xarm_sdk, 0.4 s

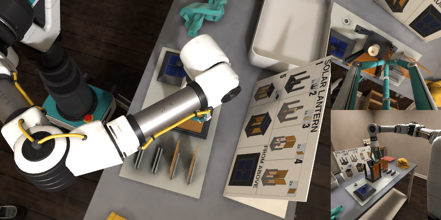R 573 -72 160, 1 -3 -100, 13 -99 3, 0, tips 0 -7 199, 4 3 198, -4 3 199. Camera 644 -431 1027, -15 36 -92, 91 40 1
arm.set_servo_cartesian([572.5, -71.7, 160.1, 178.4, -0.1, 7.5])
arm.set_gripper_position(0)
arm.move_thumb(0.0, -7.2, 198.5)
arm.move_index(4.4, 3.3, 198.5)
arm.move_middle(-3.6, 3.3, 198.7)

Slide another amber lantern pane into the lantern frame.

arm.set_servo_cartesian([572.6, -72.0, 156.0, 178.4, -0.2, 7.5])
arm.set_gripper_position(47)
arm.move_thumb(0.0, 1.9, 195.5)
arm.move_index(-6.7, -3.7, 193.4)
arm.move_middle(7.4, -3.7, 193.7)
